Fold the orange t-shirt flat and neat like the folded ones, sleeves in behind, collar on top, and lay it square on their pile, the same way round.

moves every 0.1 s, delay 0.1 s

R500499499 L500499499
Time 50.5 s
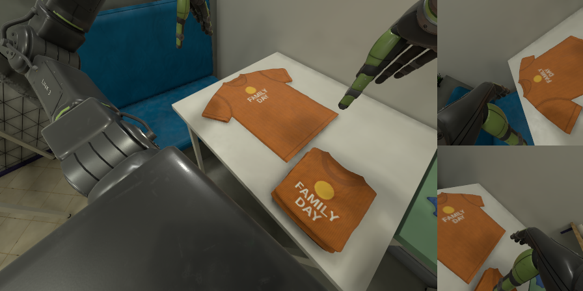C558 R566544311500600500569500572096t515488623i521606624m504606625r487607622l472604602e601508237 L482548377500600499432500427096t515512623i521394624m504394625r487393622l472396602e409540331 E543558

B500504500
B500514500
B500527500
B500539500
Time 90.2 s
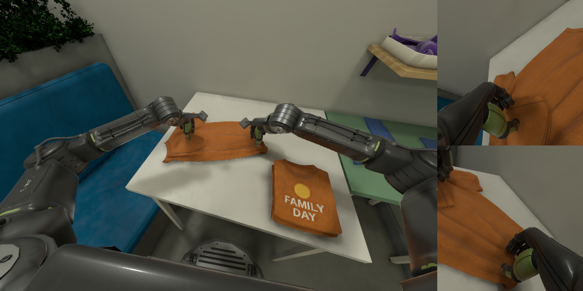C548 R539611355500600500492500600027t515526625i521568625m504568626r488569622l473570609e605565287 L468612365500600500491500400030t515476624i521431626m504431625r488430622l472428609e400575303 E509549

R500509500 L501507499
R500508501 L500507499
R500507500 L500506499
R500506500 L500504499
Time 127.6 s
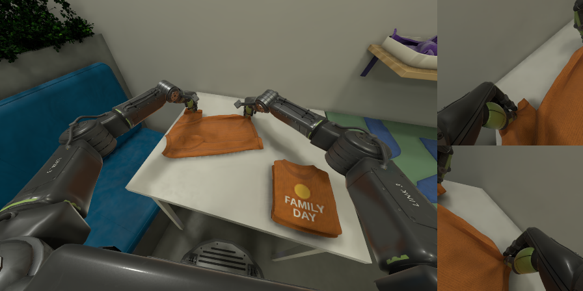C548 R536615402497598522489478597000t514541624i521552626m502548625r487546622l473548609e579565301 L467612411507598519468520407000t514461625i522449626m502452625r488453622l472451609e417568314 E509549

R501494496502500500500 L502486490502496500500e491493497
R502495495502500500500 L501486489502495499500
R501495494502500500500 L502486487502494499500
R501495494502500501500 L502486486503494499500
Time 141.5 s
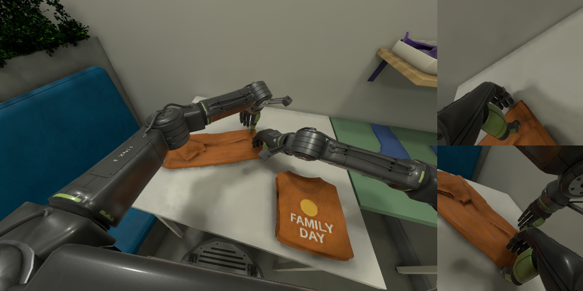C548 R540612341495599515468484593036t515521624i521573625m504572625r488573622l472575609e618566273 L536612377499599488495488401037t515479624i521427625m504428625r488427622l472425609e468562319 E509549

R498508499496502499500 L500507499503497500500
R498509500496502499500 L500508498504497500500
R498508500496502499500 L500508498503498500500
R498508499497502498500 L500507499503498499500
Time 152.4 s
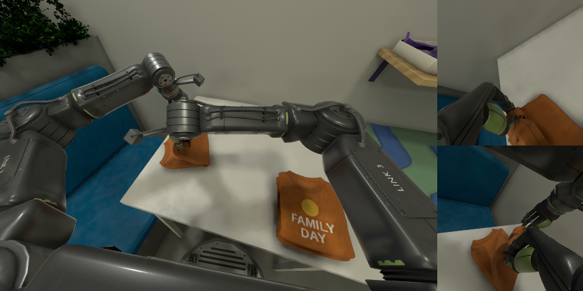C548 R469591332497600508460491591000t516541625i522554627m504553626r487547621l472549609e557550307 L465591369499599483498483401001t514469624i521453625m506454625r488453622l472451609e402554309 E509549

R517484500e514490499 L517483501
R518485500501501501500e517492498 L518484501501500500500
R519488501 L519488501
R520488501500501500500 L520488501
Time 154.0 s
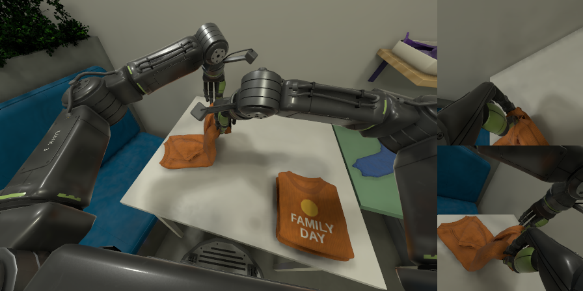C548 R504578336496599512466487593000t516541625i522554627m504553626r487547621l472549609e589542298 L501578373499599486498486401001t514469624i521453625m506454625r488453622l472451609e433545321 E509549

R516508501 L515508501
R514509501501501501500 L514509501
R512509500 L513509500
R511509500 L511509500
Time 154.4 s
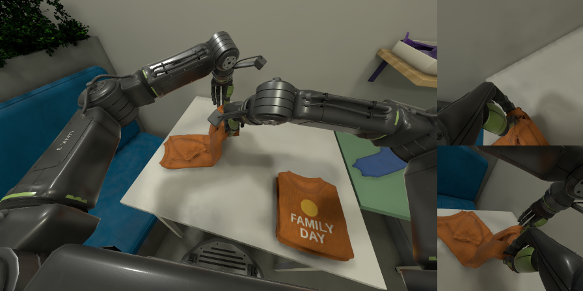C548 R511582337495599513467486593000t516541625i522554627m504553626r487547621l472549609e596546295 L507582374499599486498486401001t514469624i521453625m506454625r488453622l472451609e439546322 E509549

R510508500 L509508500
R505505500 L505505500
R501501499
hold
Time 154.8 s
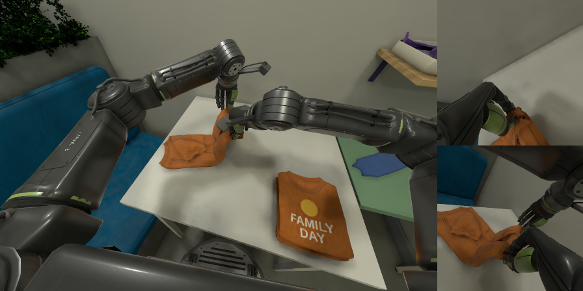C548 R514586337495599513467486593000t516541625i522554627m504553626r487547621l472549609e599549293 L510586374499599486498486401001t514469624i521453625m506454625r488453622l472451609e442548322 E509549

hold
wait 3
R499499500
hold
L499499499
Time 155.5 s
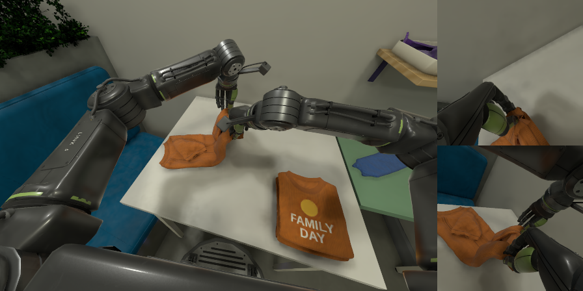C548 R514586337495599513467486593000t516541625i522554627m504553626r487547621l472549609e600549293 L510585374499599486498486401001t514469624i521453625m506454625r488453622l472451609e442548322 E509549

hold
hold
R495499498501500499500 L495499498500500498500
R490499497501500497500 L490499498500500497500
R486499497501501496500 L486499498500500497500
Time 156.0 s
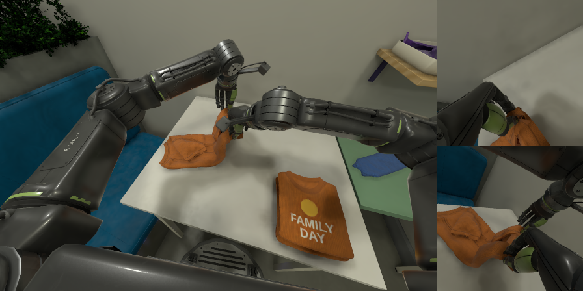C548 R513586338496599513467486593000t516541625i522554627m504553626r487547621l472549609e598549293 L510585374500599486498486401001t514469624i521453625m506454625r488453622l472451609e440549322 E509549

R485500497501501496500 L485499498500499496500
R485500497501500496500 L485500497500499496500
R485500498501500496500 L485500497500500496500
R484501497501501496500 L484500497500500496500
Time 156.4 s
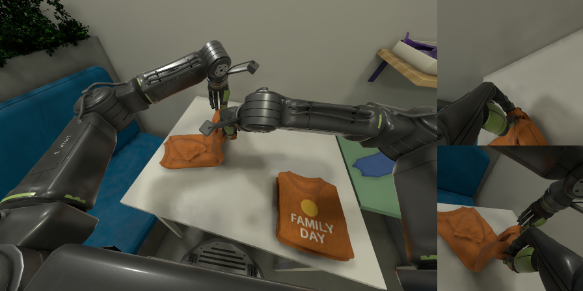C548 R507586337502599515467487593000t516541625i522554627m504553626r487547621l472549609e591547298 L504586373506599486498486401001t514469624i521453625m506454625r488453622l472451609e433551321 E509549

R483501496501501495500e478492509 L483501498500499495500e480503494
R483502497501501495500 L483502498500499495500
R483503497501501495500 L483502497499499495500
R482505497501500495500 L483505497499500495500
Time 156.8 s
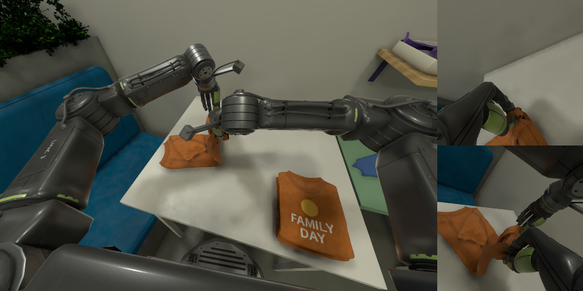C548 R500587336509598516467488594000t516541625i522554627m504553626r487547621l472549609e581544302 L497587373513598486498487401001t514469624i521453625m506454625r488453622l472451609e423552319 E509549

R483507497501500495500 L483507497500500495500
R483509497501501495500 L483509497499499495500
R483511496501501494500 L483510497499499494500
R483512496500501494500 L483511498499499494500
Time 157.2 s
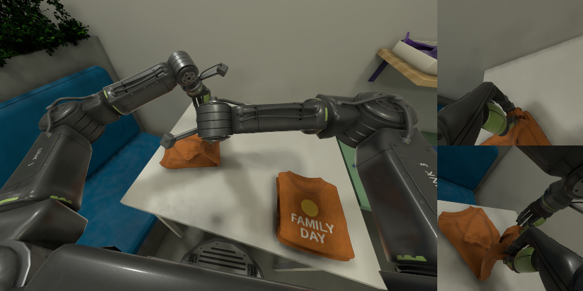C548 R493590335517597518467489594000t516541625i522554627m504553626r487547621l472549609e570544305 L489590372521597485498486401001t514469624i521453625m506454625r488453622l472451609e414557315 E509549

R484512497500500495500 L484512498499499495500
R486512497501500495500 L486511497499499495500
R487511497501501495500 L486511497499499495500
R487511497501501495500 L487510498499499495500
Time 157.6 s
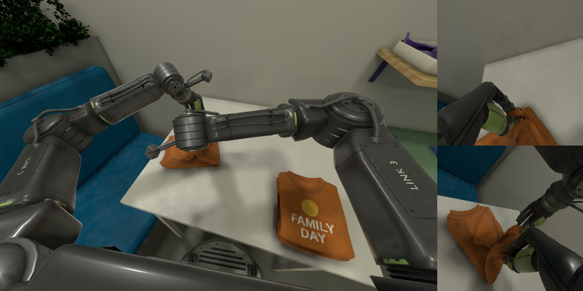C548 R486596334525595518467491594000t516541625i522554627m504553626r487547621l472549609e559545306 L483595371530594484498484401001t514469624i521453625m506454625r488453622l472451609e406561310 E509549

R487510497501500495500e477513500 L488510498500499495500
R489510498501500495500e480516500 L489510498500500495500e486505489
R490510498501500495500e481516499 L490510498499500495500e492500494
R491509498501500495500e482514498 L491508498499499495500e490503491
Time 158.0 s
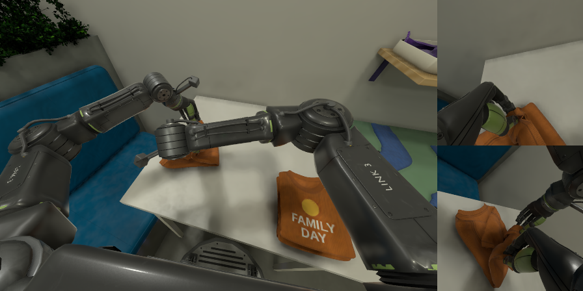C548 R481600334533592519467493594000t516541625i522554627m504553626r487547621l472549609e550549306 L477600370537591484498484401001t514469624i521453625m506454625r488453622l472451609e400564305 E509549

R492509498500500496500e485512498 L492509498500499496500
R493508498501501496500e485512497 L493508498500499496500
R495508497e486512497 L494507498499499497500
R497504499500500498500e492506498 L497503499500500498500
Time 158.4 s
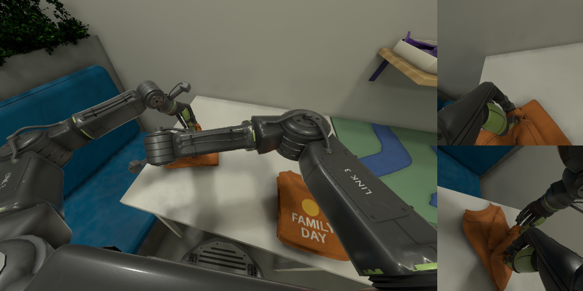C548 R477605333540590519467494594000t516541625i522554627m504553626r487547621l472549609e543556305 L473605370543589484498483402001t514469624i521453625m506454625r488453622l472451609e396566301 E509549

R500501499
hold
hold
hold
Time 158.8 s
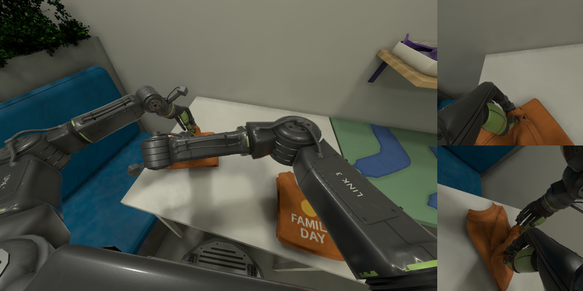C548 R476607333542589519467495594000t516541625i522554627m504553626r487547621l472549609e541558305 L473607370545588484497483402001t514469624i521453625m506454625r488453622l472451609e395567300 E509549

hold
hold
hold
L502499499
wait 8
R498500499500499501500 L498499499
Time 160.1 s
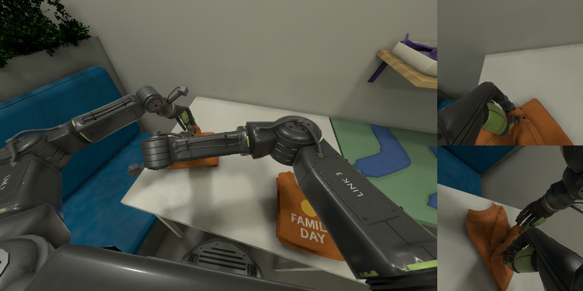C548 R476607333542589519467495594000t516541625i522554627m504553626r487547621l472549609e541558305 L473607370545588484497483402001t514469624i521453625m506454625r488453622l472451609e395567301 E509549

R495501498499499501500 L495500499500500499500
R493501498499498501500 L492501498
R492502498498497502500 L491501498500499499500
R491502497498497502500 L491501498
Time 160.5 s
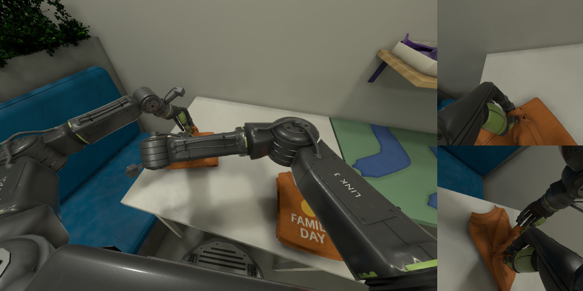C548 R473608333540590519464496593000t516541625i522554627m504553626r487547621l472549609e540558305 L470607370546587484498483402001t514469624i521453625m506454625r488453622l472451609e393567299 E509549

R491502497498498502500 L491502498500500499500
R490502498498497502500 L490502498500500498500
R490502498498497502500 L490501498
R491501498498498502500 L490501498500500499500
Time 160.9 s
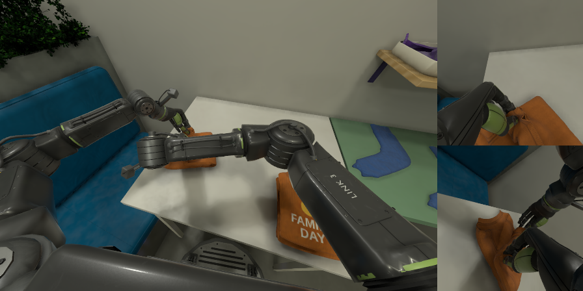C548 R469609332536591518460498592000t516541625i522554627m504553626r487547621l472549609e538560304 L466609369548586484498483402001t514469624i521453625m506454625r488453622l472451609e391568296 E509549

R492501498498497501500 L492501498500500499500
R493501498499497501500 L493501498
R495501498499499501500 L494501498500500499500
hold
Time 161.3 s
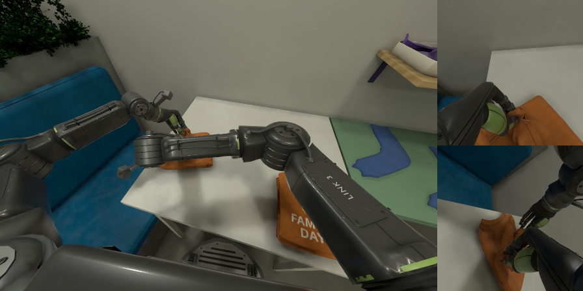C548 R465610332534592517457500590000t516541625i522554627m504553626r487547621l472549609e536561304 L462610369549586484498483402001t514469624i521453625m506454625r488453622l472451609e388568294 E509549

R500499499
hold
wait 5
R502499498
hold
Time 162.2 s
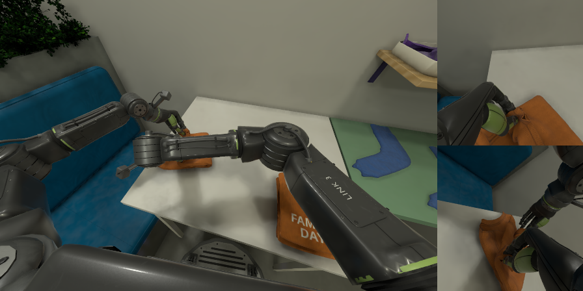C548 R464610332534593516457500590000t516541625i522554627m504553626r487547621l472549609e536561304 L461610369550585484497483402001t514469624i521453625m506454625r488453622l472451609e388568293 E509549

R501499499
hold
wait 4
R500499499499499502500t504537480 L500499499500500501500t505464484
R500500499499499503500t503527486i498483492m500494496r500504501l500503500 L499499499500500502500t504471489i499511494m498504496r500496500l500496500
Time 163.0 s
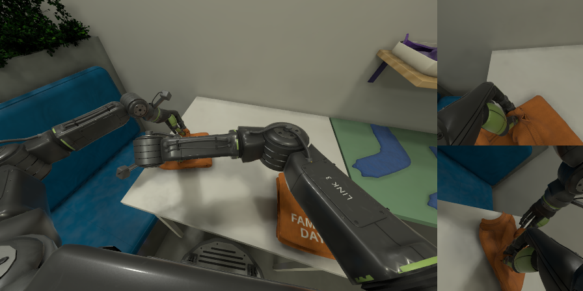C548 R465610332534593516457500590000t516541625i522554627m504553626r487547621l472549609e536561304 L461610369550585484497483402001t514469624i521453625m506454625r488453622l472451609e388568293 E509549

R500500499499499504500t501507496i499497498m500503499r500511501l499508500 L499499499500500503500t502487497i500496500m499493500r500493500l499491500
R499500499498498504500t499492500i498509500m500509500r500516501l500512500 L499499499500501504500t501499500i500486500m499488500r500489500l499484501
R499500499498498504500t499488500i497510499m500509500r500511500l500510500 L499499499500501504500t501502501i499487500m500487500l500488500
R499500499498499504500t500487500i497509498m500508500r500507500l500507500 L499500499500500503500t500505501i499488499m499488499r500491500
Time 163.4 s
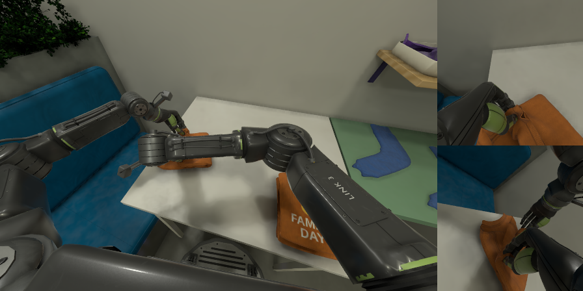C548 R464611332529595515455500589001t515541624i523556626m504557625r487556622l472556609e538562304 L460610369546587483498483402004t515465623i521446625m505446625r488446621l471442610e388567293 E509549

R500500499498499504500t500493500i499504499m500503500l501505500 L499499499500500503500t500503501i500495500m499494500r500494500l501498499
R500500499499499503500t500499500i499500500 L500499499i500499500m500498500
Rm500499500 L501499498501501501500m500501501
R500499499500500501500i501498500m500499500l500501500 Li500501501
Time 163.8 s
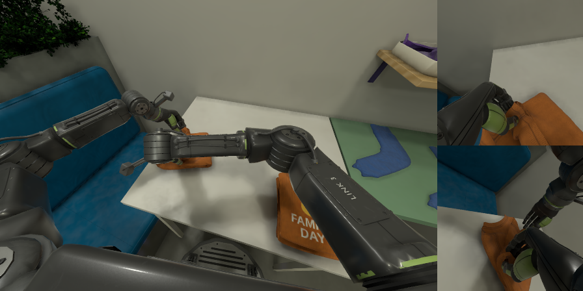C548 R463612332524596512454500589020t515530624i520564625m504564625r487563622l473564609e541564304 L460611369542589483498482402019t515470625i521436625m504436625r488437621l472435609e388567294 E509549

L500499499m500501500
hold
L500498499500500501500i500501500
R498500499499500502500 L498499498500500503500
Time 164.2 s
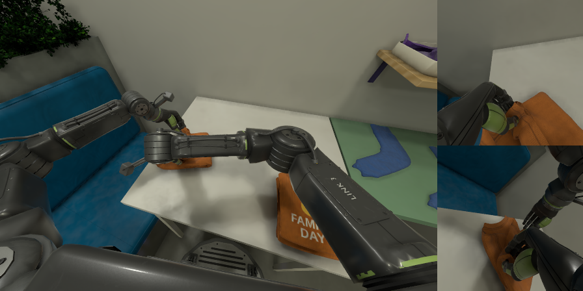C548 R463612332523597512454500589017t515531624i521563625m504563625r487563622l473565609e541564304 L459611368542589483497483402018t515470625i521437626m504437625r488437622l472435609e388567294 E509549

R494500499498499504500 L495500497501501506500
R492500499497499505500 L491501497502501508500
R490500499497499506500e498501500 L490501497502501509500
R488501499497498507500 L489500497502501509500
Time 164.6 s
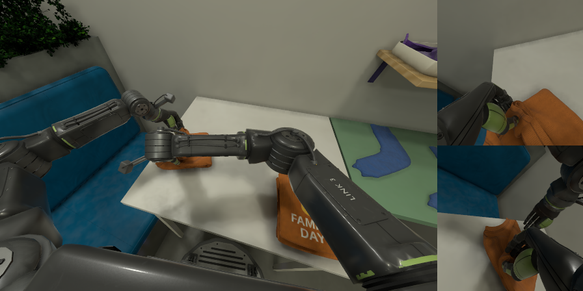C548 R460612332518598510453500588017t515531624i521563625m504563625r487563622l473565609e541565304 L457611368535592484498484401017t515470625i521437626m504437625r488437622l472435609e388566294 E509549

R487500499496498507500 L488500496502502509500
R486499498496498507500 L486499497501502510500
R484499497496498507500 L484499497501502510500
R482498497496498507500 L482498497501502510500
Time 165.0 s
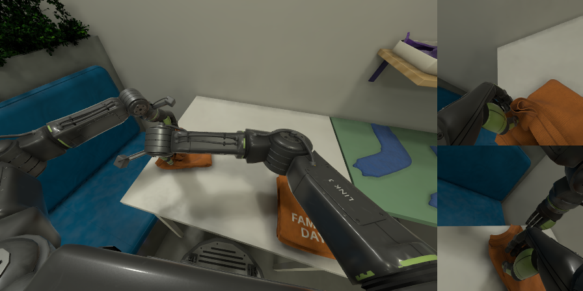C548 R454612331508600504451500587017t515531624i521562625m504563625r487563622l473565609e540566304 L450611367521597486497486401017t515470625i521437626m504437625r488437622l472435609e387564293 E509549

R481498497497498507500 L481498497501503510500
R486498498498499505500 L485498497500504508500
R492496498499499503500 L489497498500504505500
R497489498499500502500e498488502 L493491499500506502500
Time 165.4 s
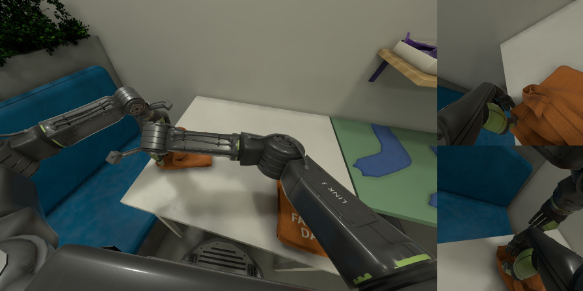C548 R446612330499600499448500586017t515531624i521562625m504563625r487563622l473565609e536568302 L442611366507599486495486401017t515470625i521437626m504437625r488437622l472435609e386563292 E509549

R500482497e499478504 L497483501500508501500
R501477496500502500500e498478503 L499478502500510500500
R502476495500503500500e498479502 L500476502500511500500e500490502
R505478496500503500500e500479502 L501478502500511500500
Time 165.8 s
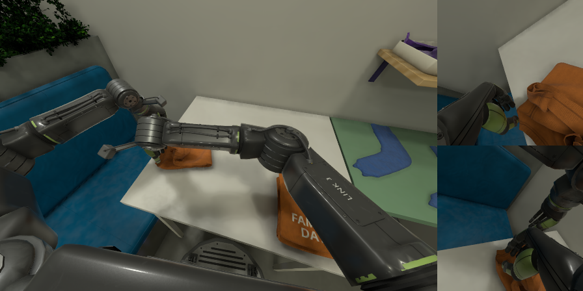C548 R445605330497600498449500586017t515531624i521562625m504563625r487563622l473565609e536561303 L440605366503599485483486402017t515470625i521437626m504437625r488437622l472435609e385561291 E509549

R509480497499504499500e504479502 L505480503500510500500
R516483498498505499500e508481503 L510483504500510499500
R521484498497506499500e513480503 L514484504500510499500e504499505
R525484499497507499500e515483503 L515484505500509499500e509500510
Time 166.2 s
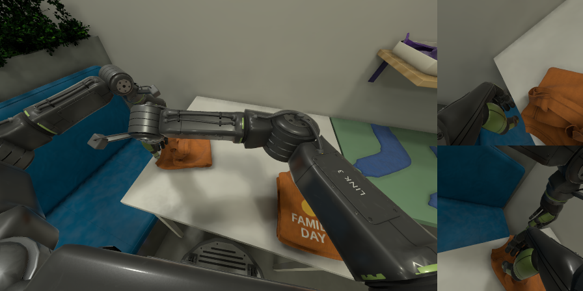C548 R449597329498600497455502589017t515531624i521562625m504563625r487563622l473565609e539552305 L441597368501599485468486406017t515470625i521437626m504437625r488437622l472435609e387558294 E509549

R526487499497506498500e516483502 L516486504499508499500e511500512
R525489499497506498500e515480501 L516489504499507499500e510498511
R521491499497505499500e513484500 L514491503500506499500
R512493499498503499500e507493500 L509493501
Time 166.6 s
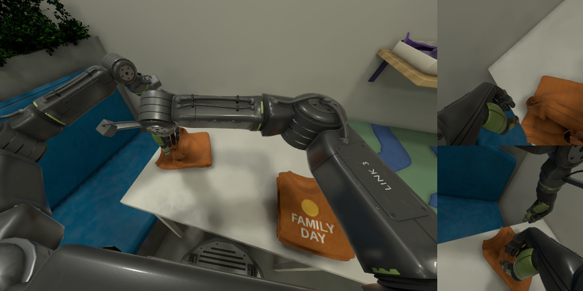C548 R459592328499600493464507593017t515531624i521562625m504563625r487563622l473565609e546544306 L448592371501599484456486411017t515470625i521437626m504437625r488437622l472435609e391557299 E509549

R505497499 L503497500500501500500
hold
R500500499500500500500
hold
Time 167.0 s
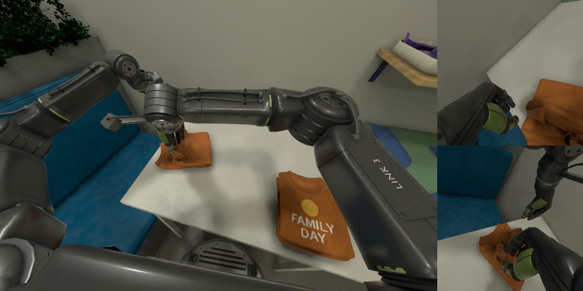C548 R462590328500600491467509594017t515531624i521562625m504563625r487563622l473565609e548542306 L450590371501599484453486413017t515470625i521437626m504437625r488437622l472435609e392556300 E509549

R501499499
R507499498500501500500t500490500i500510500m500510500r500510500l500510500 L503498499500502500500t500511500i500489500m500489500r500490500l500488500
R518500497499504500500 L505498499499504501500t500514500i500485500m500486500r500486500l500486501
R527500496499506500500m500508500 L506499499499506502500m500487500r500487500l500487500
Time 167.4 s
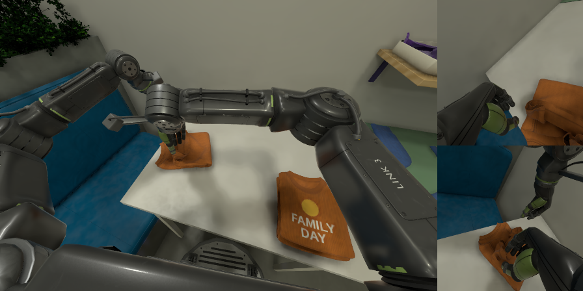C548 R464591328500600491468509594026t515527624i521567625m504568625r487568622l472570610e549542306 L450590371501599483451486414027t515474625i521432626m504432625r488432622l472429609e393556300 E509549

R530500494499506500500 L507499498499508502500
R529501494499507500500 L508499497499509502500r500497500
R529501494498507499500 L508499497499509502500
R530502494498507499500e522498498 L509500496498510503500
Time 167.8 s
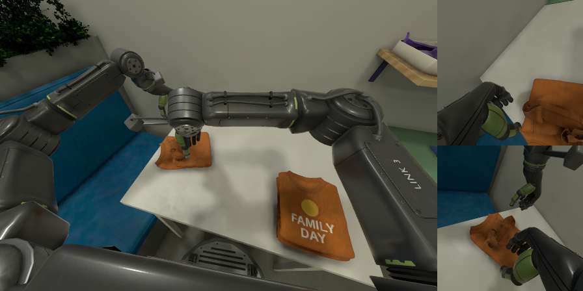C548 R477591326499599489478510597036t515521624i521572625m504573625r487573622l473575609e559543306 L453591371496598481442482421046t515483625i521423626m504423625r488422622l472420609e395556303 E509549

R530502494499508499500 L509501495498510503500
R530502494498509500500 L510500495499511503500
R529502494498509500500 L511500494499512503500
R529502495498509499500 L511502492498513504500
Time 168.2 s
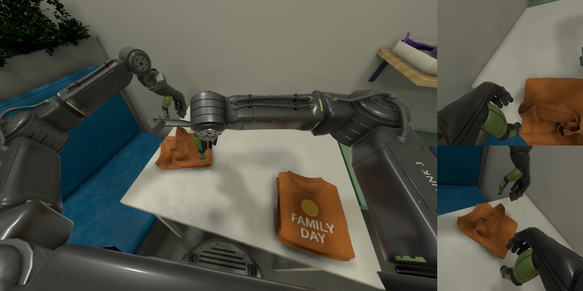C548 R490592324497599487491513599036t515521624i521572625m504573625r487573622l473575609e569543305 L457591369488597480430478432046t515484625i521422626m504422625r488422622l472420609e399556306 E509549

R529503495498509499500 L512503490498514505500
R528503494498509500500 L513504488499515505500
R528503494498510500500 L515505485499516505500
R527503495498510500500e520499493 L515506482500517505500
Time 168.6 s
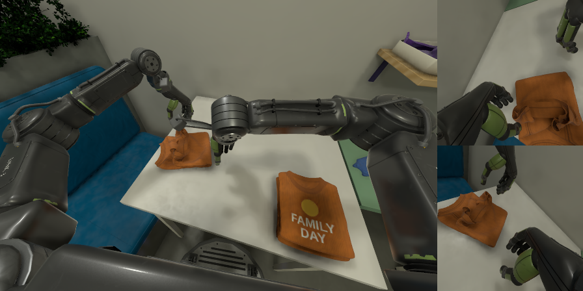C548 R502594321495599484505516599036t515521624i521572625m504573625r487573622l473575609e579544303 L461593365477596482419471450046t515484625i521422626m504422625r488422622l472420609e403556309 E509549

R525504495498510500500 L514507481500517505500
R521504495498510500500 L512508482500515505500
R517503496499509500500 L511508483499513505500e504499502
R513503497499508500500 L510508483499511504500
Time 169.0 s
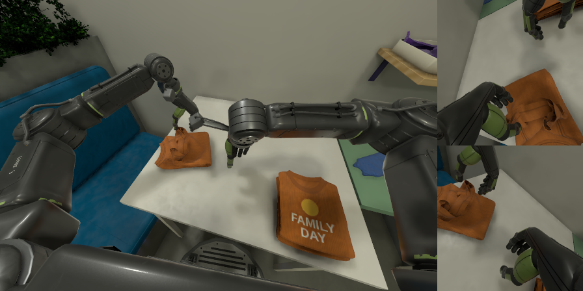C548 R511596320492598483520519596036t515521624i521572625m504573625r487573622l473575609e586544300 L467596358466593489411464471046t515484625i521422626m504422625r488422622l472420609e405557311 E509549

R510503497499507500500 L509508484500510503500
R508503497499506500500 L507510484499509503500
R507502498499506500500 L506509484499507502500
R506502498499506500500 L505510486500506502500
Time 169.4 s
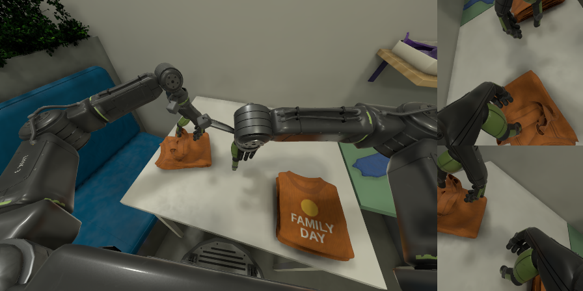C548 R516598319490598482530520593036t515521624i521572625m504573625r487573622l473575609e589546299 L470601351460591493410459484046t515484625i521422626m504422625r488422622l472420609e407558311 E509549

R504501498499505500500 L503510490500504501500
R503501498500503500500 L503509494500502501500
R502500499500503500500 L501508497
R501500499 L501508499
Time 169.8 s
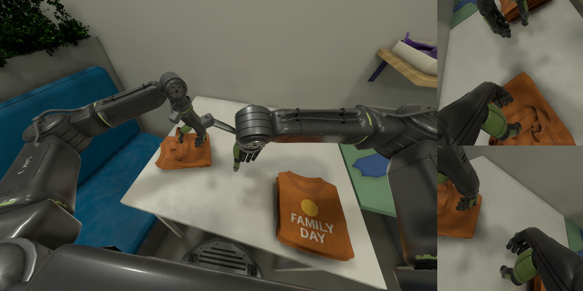C548 R517599318489598482536521591036t515521624i521572625m504573625r487573622l473575609e590547299 L471606348458591495410458489046t515484625i521422626m504422625r488422622l472420609e407561311 E509549

R500500499500502500500 L500507499
L501507499
L501506499
L501504499
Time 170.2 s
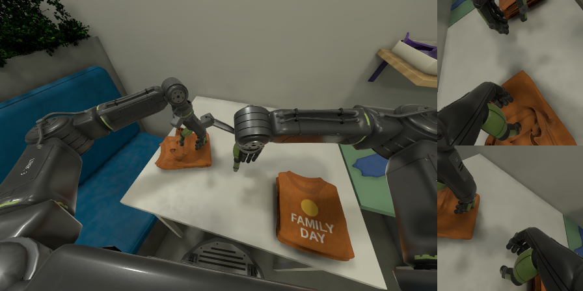C548 R517599318489598482539521590036t515521624i521572625m504573625r487573622l473575609e589547299 L471609347458591495410457489046t515484625i521422626m504422625r488422622l472420609e407562311 E509549

hold
L500500499
R500499499500501500500
hold
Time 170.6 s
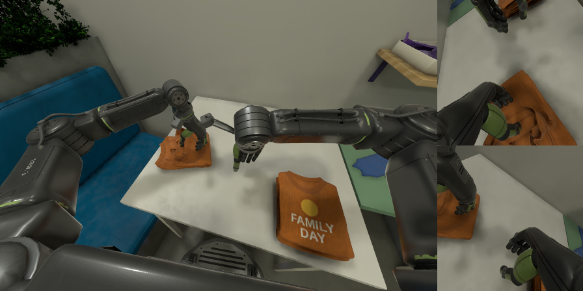C548 R517599318489598482539521590036t515521624i521572625m504573625r487573622l473575609e589547299 L471611347458591495410458489046t515484625i521422626m504423625r488422622l472420609e406563311 E509549

hold
L497500499
L494501499
L493501498500500501500
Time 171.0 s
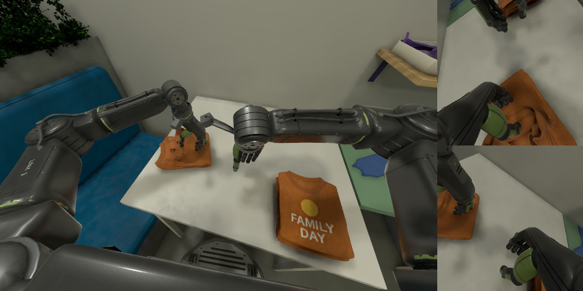C548 R517599318489598482539521590036t515521624i521572625m504573625r487573622l473575609e589547299 L470611347458591495410457489046t515484625i521422626m504422625r488422622l472420609e406563310 E509549

L492500498
L491499498500501502500
L491498498499500503500
L491498498499500503500
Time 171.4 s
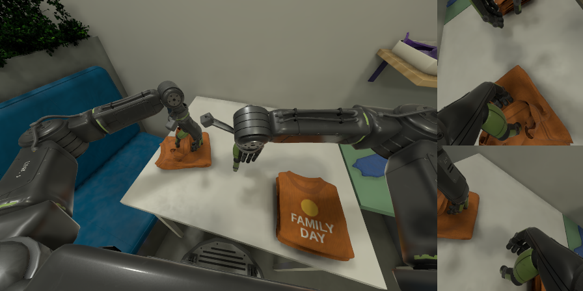C548 R517599318489598482539521590036t515521624i521572625m504573625r487573622l473575609e589547299 L467612347456590495411456490046t515484625i521422626m504422625r488422622l472420609e404563309 E509549

L490498498500500504500
L490497498500500504500
L490497498500500503500
L491497498500500502500
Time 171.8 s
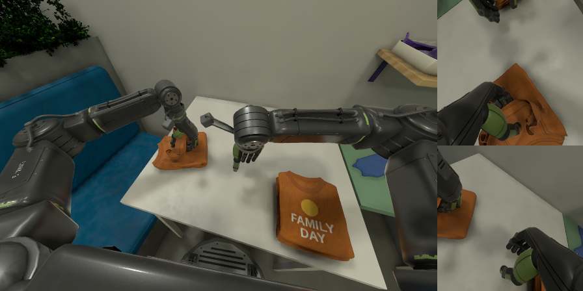C548 R517599318489598482539521590036t515521624i521572625m504573625r487573622l473575609e589547299 L461611347451587494413451490046t515484625i521422626m504422625r488422622l472420609e403562308 E509549

L491496498500500502500
L492495498500500502500
L492495498500500502500
L493495498500500502500
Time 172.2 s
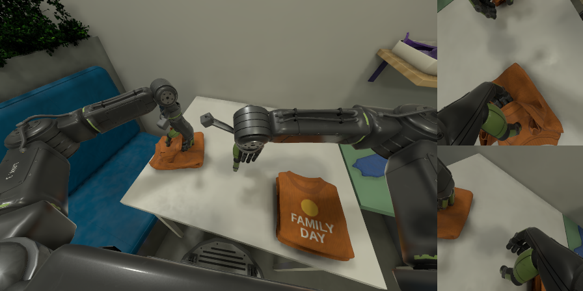C548 R517599318489598482539521590036t515521624i521572625m504573625r487573622l473575609e589547299 L457609346449586494415449490046t515484625i521422626m504422625r488422622l472420609e401561307 E509549

L494495498
hold
L499498499
hold
